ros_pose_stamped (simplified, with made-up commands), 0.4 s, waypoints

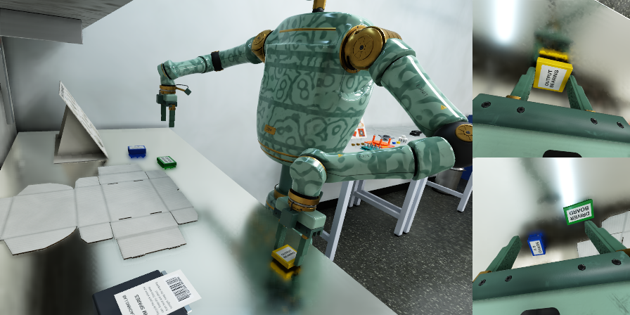R 365 -437 1070, 0 1 -100, 0 100 1, 110. L 303 345 936, 13 4 -99, -14 99 2, 53. Base. Camera 721 748 1353, -49 -81 -33, -87 49 10
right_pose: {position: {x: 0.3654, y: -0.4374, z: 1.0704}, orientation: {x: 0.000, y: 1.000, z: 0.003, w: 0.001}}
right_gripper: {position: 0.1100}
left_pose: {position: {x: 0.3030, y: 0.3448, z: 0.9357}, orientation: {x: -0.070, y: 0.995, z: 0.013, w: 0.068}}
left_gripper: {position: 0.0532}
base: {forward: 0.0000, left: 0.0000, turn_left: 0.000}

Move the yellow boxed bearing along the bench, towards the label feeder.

right_pose: {position: {x: 0.3655, y: -0.4378, z: 1.0702}, orientation: {x: 0.000, y: 1.000, z: 0.003, w: 0.001}}
left_pose: {position: {x: 0.3019, y: 0.3441, z: 0.9279}, orientation: {x: -0.073, y: 0.995, z: 0.011, w: 0.066}}
left_gripper: {position: 0.0762}
base: {forward: 0.0002, left: -0.0002, turn_left: 0.000}
